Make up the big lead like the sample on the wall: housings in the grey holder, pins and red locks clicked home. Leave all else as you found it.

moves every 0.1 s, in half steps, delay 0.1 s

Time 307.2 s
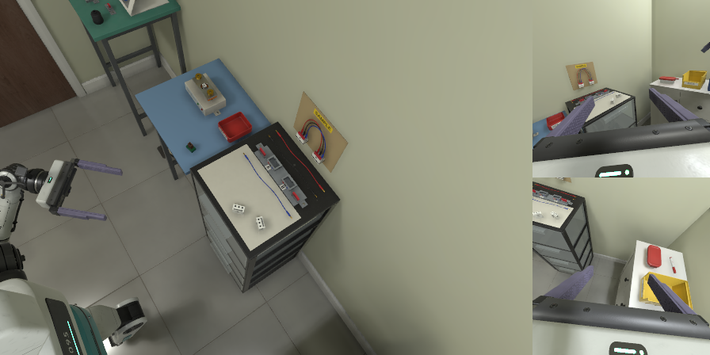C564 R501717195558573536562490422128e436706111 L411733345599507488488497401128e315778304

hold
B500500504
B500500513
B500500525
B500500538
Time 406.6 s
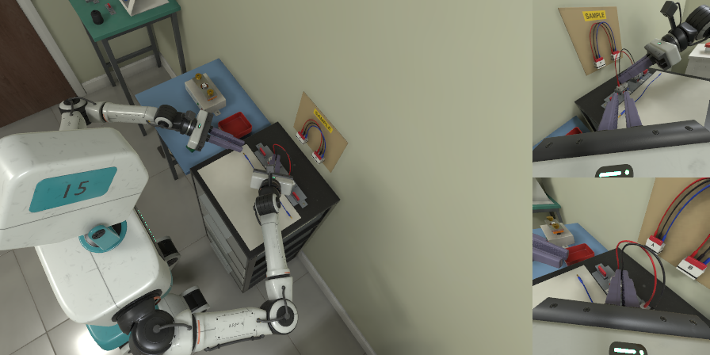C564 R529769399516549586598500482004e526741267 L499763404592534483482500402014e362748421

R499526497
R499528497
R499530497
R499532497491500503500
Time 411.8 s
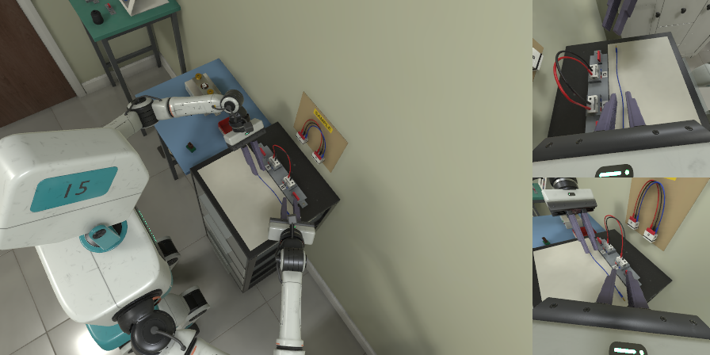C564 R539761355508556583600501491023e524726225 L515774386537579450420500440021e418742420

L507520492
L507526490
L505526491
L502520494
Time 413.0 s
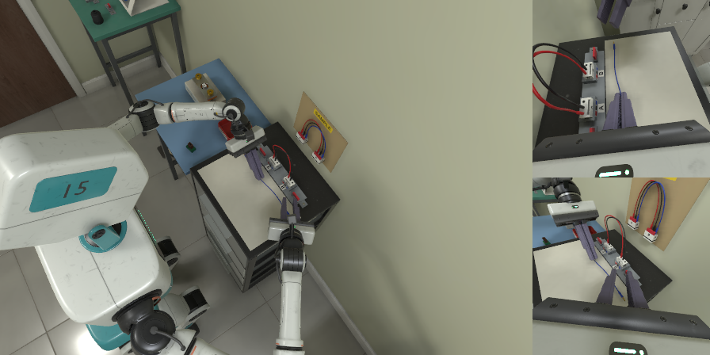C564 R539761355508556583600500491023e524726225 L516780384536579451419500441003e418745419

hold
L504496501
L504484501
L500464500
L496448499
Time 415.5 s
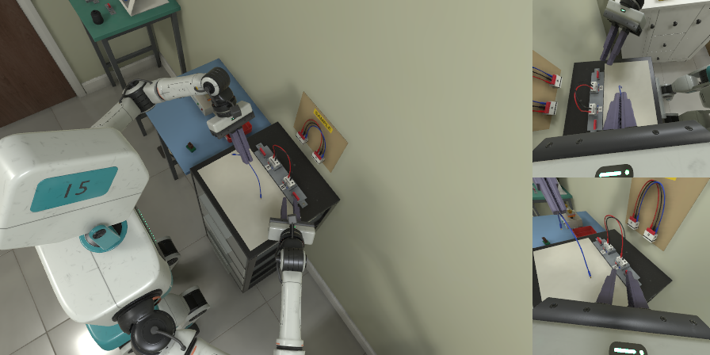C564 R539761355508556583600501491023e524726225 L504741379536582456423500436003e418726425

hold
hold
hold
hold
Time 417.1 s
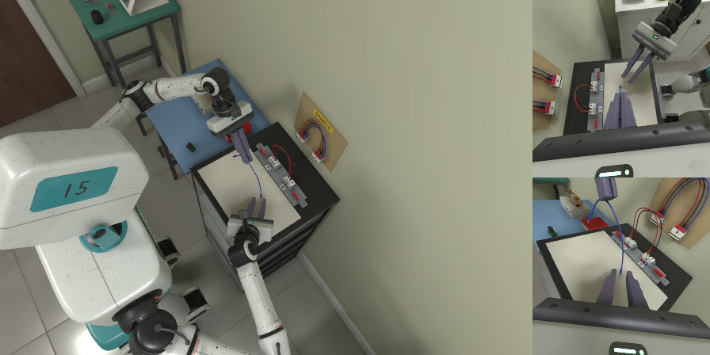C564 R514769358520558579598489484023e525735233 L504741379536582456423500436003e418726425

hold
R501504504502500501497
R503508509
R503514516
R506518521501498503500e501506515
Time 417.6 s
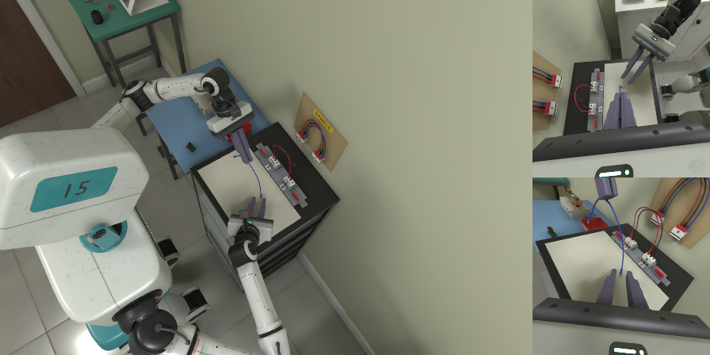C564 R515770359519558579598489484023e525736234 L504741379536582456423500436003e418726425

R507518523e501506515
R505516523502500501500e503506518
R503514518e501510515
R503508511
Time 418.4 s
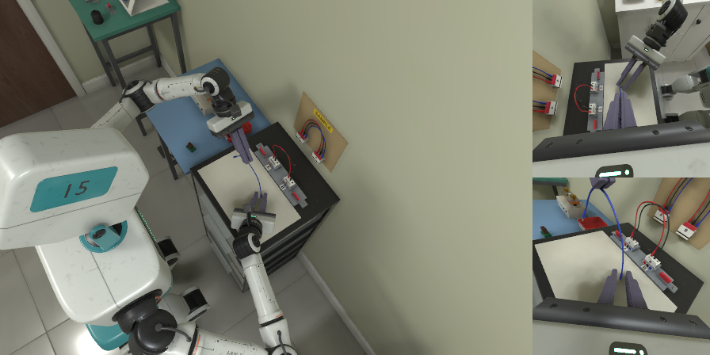C564 R516776365518557580598491484020e526739240 L504741379536582456423500436003e418726425

hold
R500500500
hold
hold
hold
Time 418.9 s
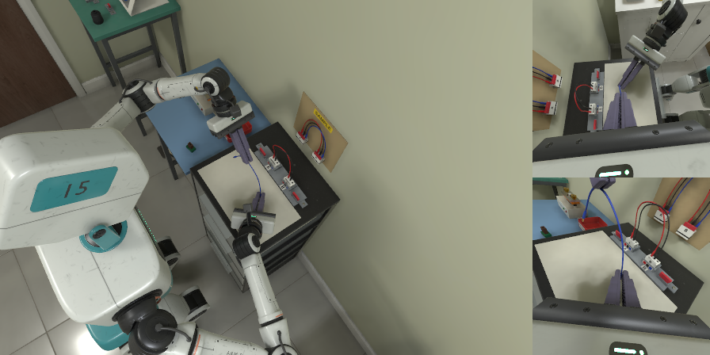C564 R516775365518557580598491484005e526739240 L504741379536582456423500436003e418726425

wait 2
R511494499502500501500 L503502497497500497500
R525488502503500503500 L506506494492498491500
R545480504505502504500 L512510489486498485500
R559472506507502504500 L517514486479498481500
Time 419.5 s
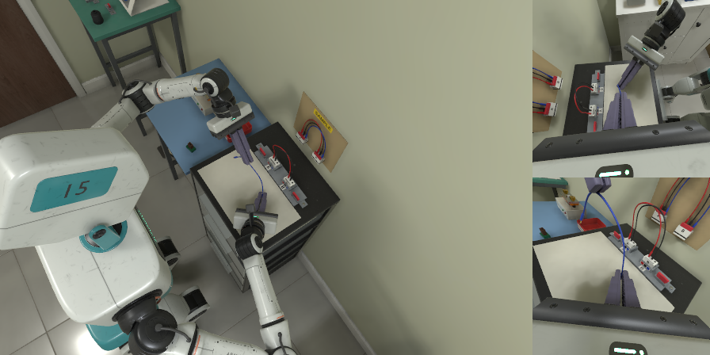C564 R518775365518557580598491484005e526738238 L504741378538581454423500436003e417728425

R567468507508500507500 L519514485476496478500
R571466508508502507500 L522514484474496477500
R565470512507502504500e506474500 L522514484474496477500
R558476516505502504500e507478511 L519514485474496477500
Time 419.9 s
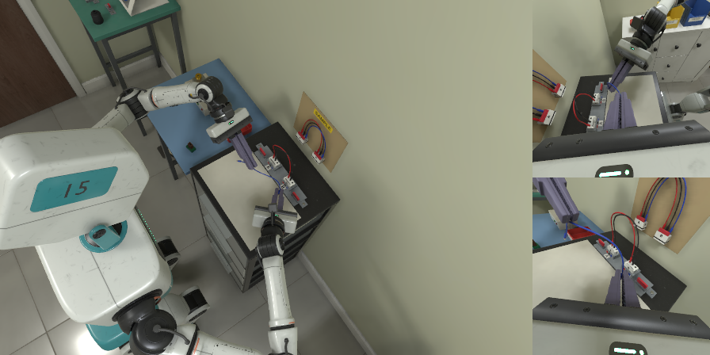C564 R533768367516552584598497483005e527733236 L509744375552563442425501434003e410739425

R540486527505502504500e507490523 L519512485474496475500
R524498537 L519512485474496475500
R513504538 L519512485476496478500
R509506532 L517510486477496480500
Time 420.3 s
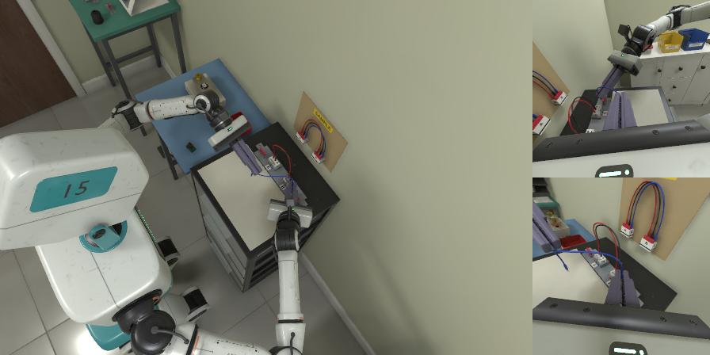C564 R542764373515550585598500482005e528730240 L513747372563541434427501431003e403752421

R504506520 L511508491482498484500
R501504511 L508506496488498490500
R501502504
L501502498
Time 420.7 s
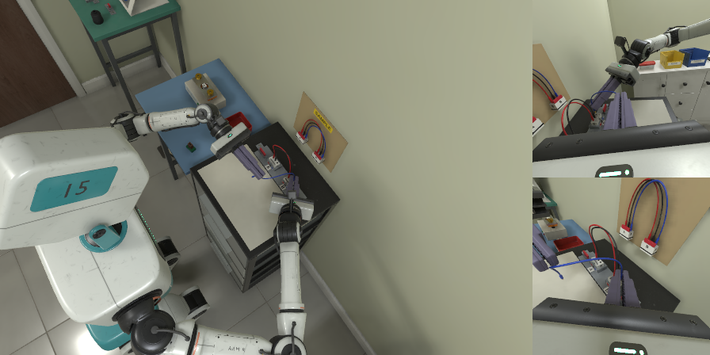C564 R544766378516550585598500482005e529731245 L516749370568523431429500430003e400761416

hold
hold
hold
hold
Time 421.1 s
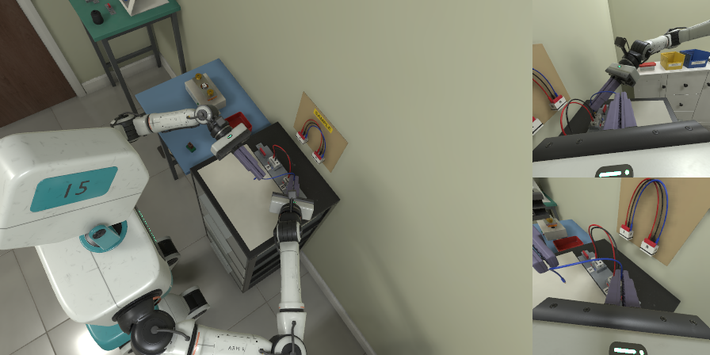C564 R544766378516550585598500482005e529731245 L516749369568523431429500430003e400761416

hold
hold
hold
hold
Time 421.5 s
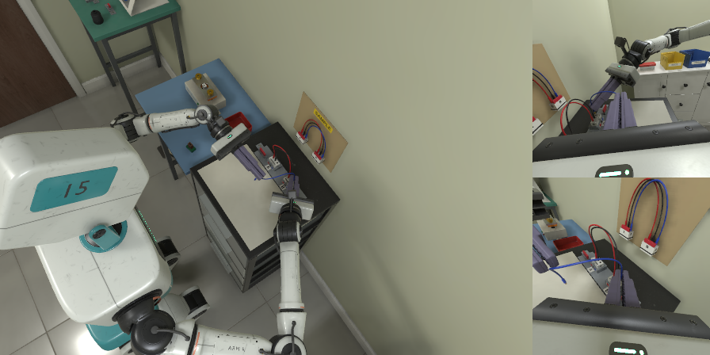C564 R544766378516550585598500482005e529731245 L516749369568523431429500430003e400761416

hold
R500502500
R500506500
R500512500
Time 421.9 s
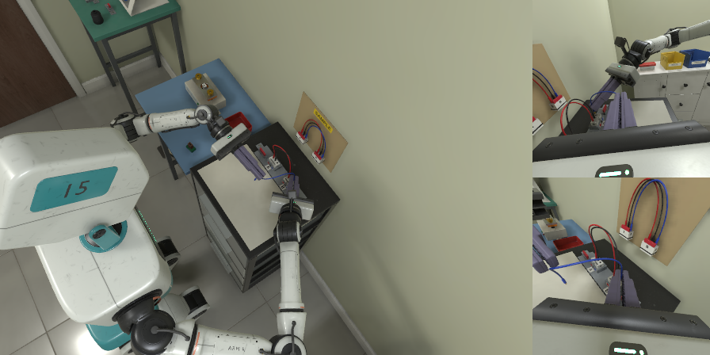C564 R544766378516550585598500482005e529731245 L516749369568523431429500430003e400761416

R500514500
R501516498
R499518497498500499500
R499520497496500501500
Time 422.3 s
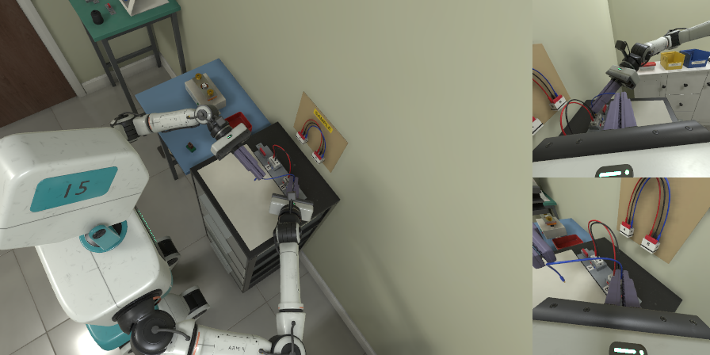C564 R544768378516549585598500482005e528733245 L516749369568523431429500430003e400761416

R501522498
hold
R501518498
hold
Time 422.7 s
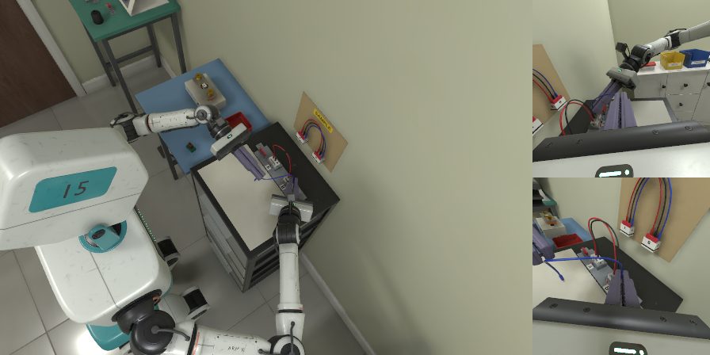C564 R544769378516549586598500482005e528733245 L516749369568523431429500430003e400761416

hold
R499520497493500502500
R499524497
R499526497493500502500
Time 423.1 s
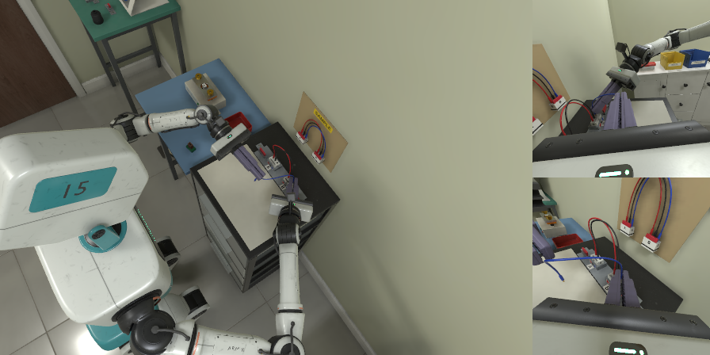C564 R544769378516550585598500482005e528733245 L516749369568523431429500430003e400761416

R499528496
R499530496
R499530496491500503500
R499532496
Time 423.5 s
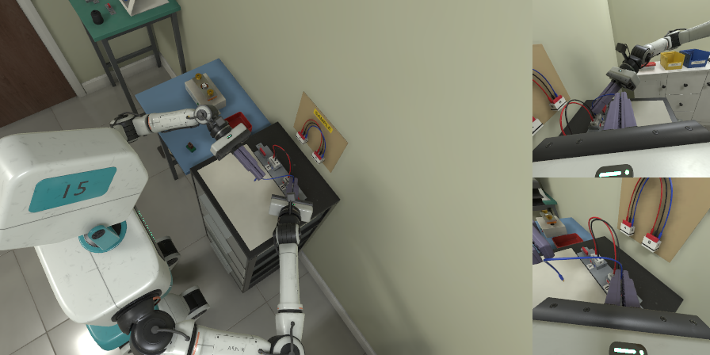C564 R544769378516549586598499482005e528733245 L516749369568523431429500430003e400761416

R499534496
R499536496
R499538496
R499538496
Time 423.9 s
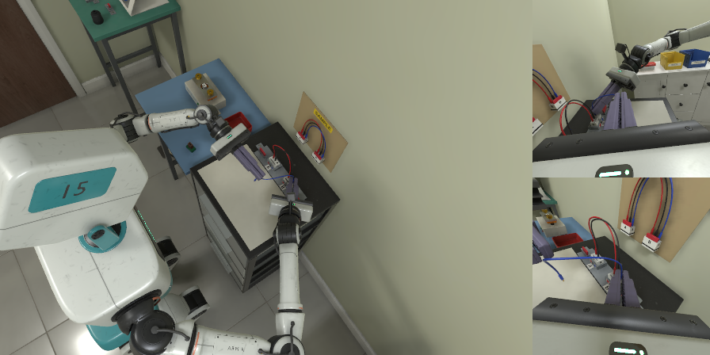C564 R544770378515550585598500482005e528733245 L515749369568523431429500430003e400761416

R499534496
R499536496489500503500
R499538496
hold
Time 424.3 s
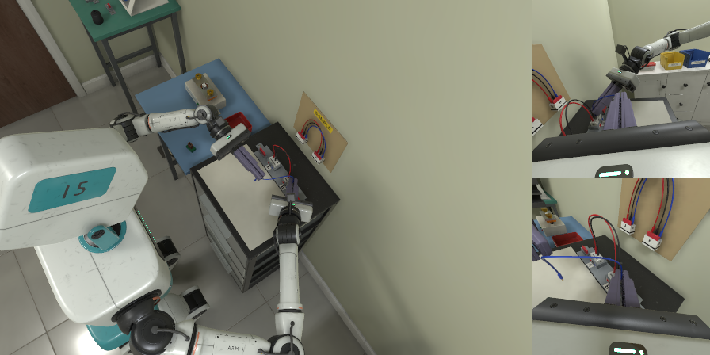C564 R544770378515550585598499483005e528734246 L515749369568523431429500430003e400761416

hold
hold
R499534496491502503500
R499528496492502504500
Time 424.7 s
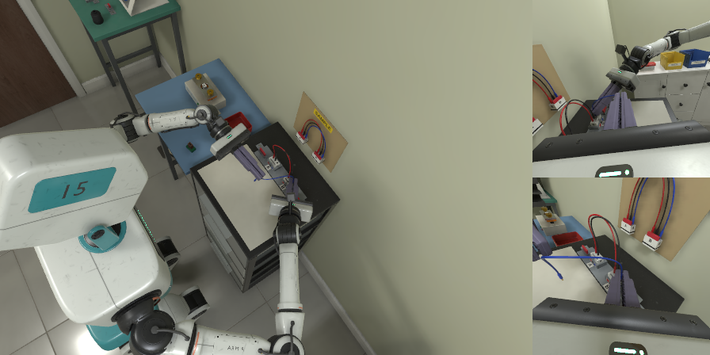C564 R544770378515550585598499483005e528734246 L515749369568523431429500430003e400761416

R501520498495500503500
R501510498497500501500
R500504500
R500500500500500500510
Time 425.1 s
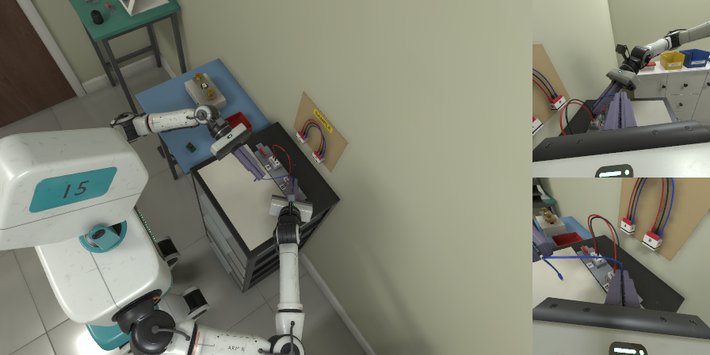C564 R544770378515550585598500482005e528734245 L516749369568523431429500430003e400761416

R500500500500500500509
hold
hold
R501498498
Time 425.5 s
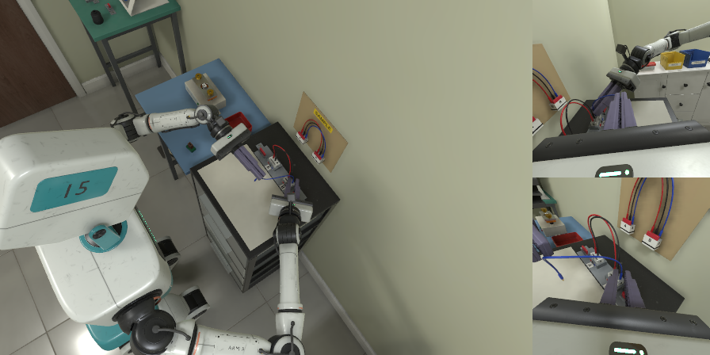C564 R544770378515550585598500482015e528734245 L516749369568523431429500430003e400761416

R499496491500500500503
R497492478500500500510
R492486460
R489480448e494480448
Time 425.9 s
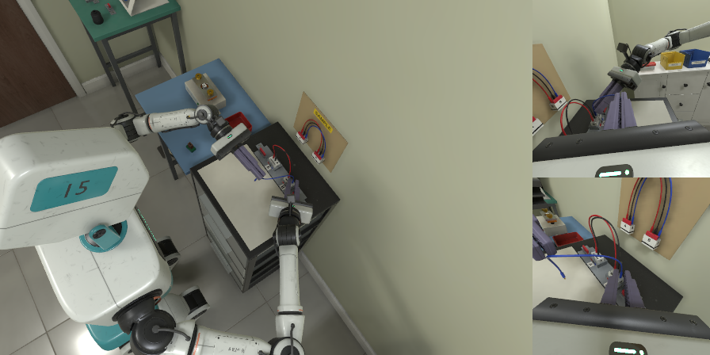C564 R543769375516550585598500482022e528733243 L516749370568523431429500430003e400761416

R492480453e494478454
R494482467
R495492482
hold
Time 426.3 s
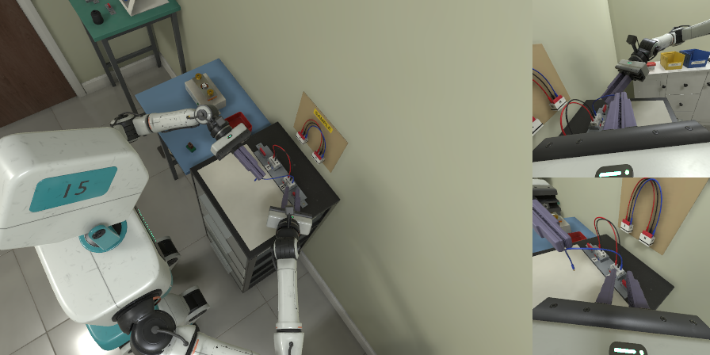C564 R542765366516550585598500482024e527730233 L516749369568523431429500430003e400761416

hold
hold
hold
R488500498502500501500
R470500497504498499500
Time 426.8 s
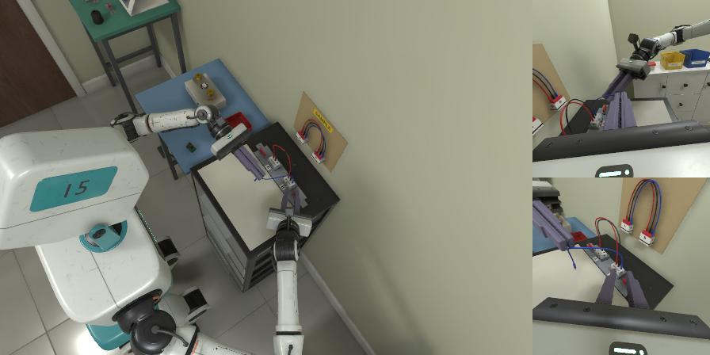C564 R541765365515550585598500482024e526729232 L516749369568523431429500430003e400761416

R447500494504496499500
R430502490506494500500
R419502491507494498500
R414502492506496500500
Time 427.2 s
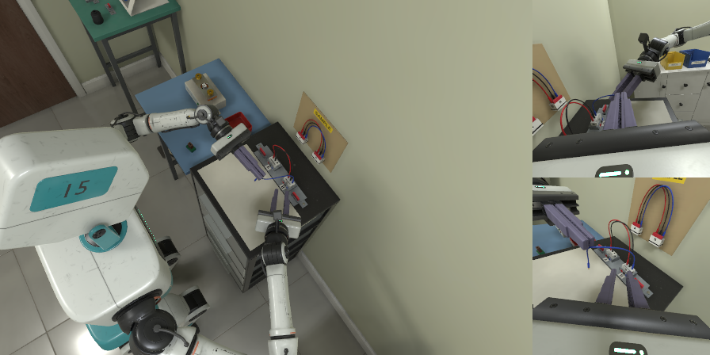C564 R530765364513547587599500485024e525733230 L516749369568523431429500430003e400761416

R420500500506498502500e493528502
R432500510507498504500
R454506519510498509500
R477508526510498514500
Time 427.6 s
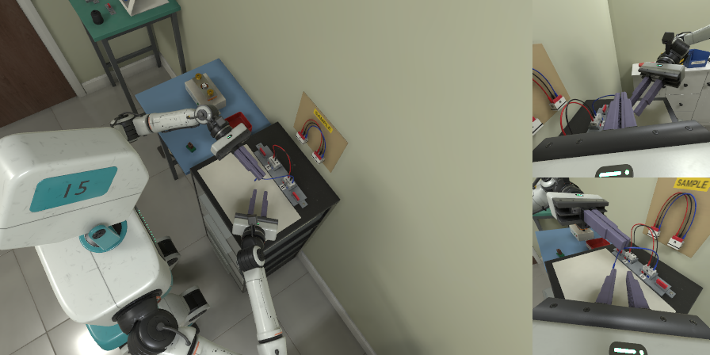C564 R513765364511543590599502487024e523740230 L516749369568523431429500430003e400761416

R494508525508498513500
R500506519507500511500
R501504509
hold
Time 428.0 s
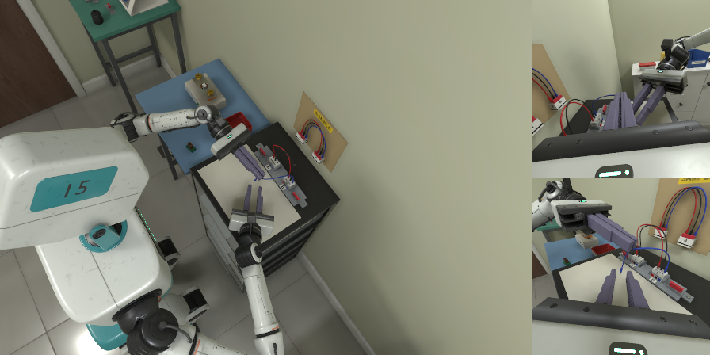C564 R511767369507537593599512488024e521745233 L516749369568523431429500430003e400761416

hold
R503502505502500501497
R503504511
R502508520503500503500
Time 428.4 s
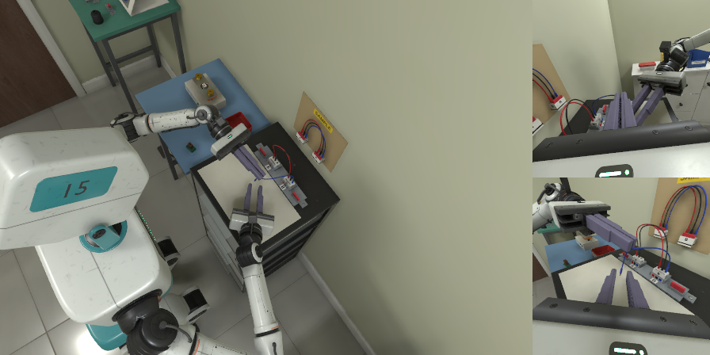C564 R511767370507536593598513488024e521746233 L516749369568523431429500430003e400761416

R504510527503500503500
R504510528
R502510526502500501500
R502508521
